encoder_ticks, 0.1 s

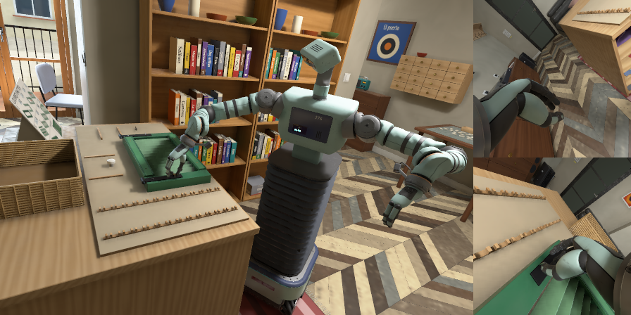R joints 47 62 -30 98 68 -90 81, 585 -342 69, 0 0 -100, 95 -31 0, 16, tips 18 35 103, 18 76 105, 3 52 108. L joints 37 86 -17 103 106 -73 26, 519 401 162, 0 0 -100, -94 34 0, 12, tips 12 -27 104, 20 -51 105, 6 -52 105. Torso joints 192. Base. Camera 1352 296 600, -82 -41 -40, -50 86 13
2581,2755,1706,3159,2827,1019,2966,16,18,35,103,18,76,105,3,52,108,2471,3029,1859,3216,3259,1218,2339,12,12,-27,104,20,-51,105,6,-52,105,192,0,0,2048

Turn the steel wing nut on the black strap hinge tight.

2598,2737,1690,3158,2822,936,3098,1,19,46,98,18,76,105,3,42,104,2472,3029,1859,3216,3259,1218,2338,12,13,-27,104,20,-51,105,6,-52,105,192,0,0,2048
